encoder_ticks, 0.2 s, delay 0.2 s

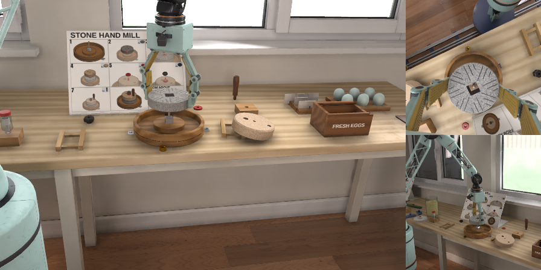R joints 48 27 118 0 35 -15, 465 -479 117, 1 0 -100, 54 84 0, 139. Torso joints 7. Base. Camera -761 -343 586, 88 -18 -43, -18 -98 4
2593,2357,3385,2052,2448,1872,139,7,0,0,2048

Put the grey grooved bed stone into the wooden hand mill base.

2592,2382,3399,2051,2408,1873,129,7,0,0,2048
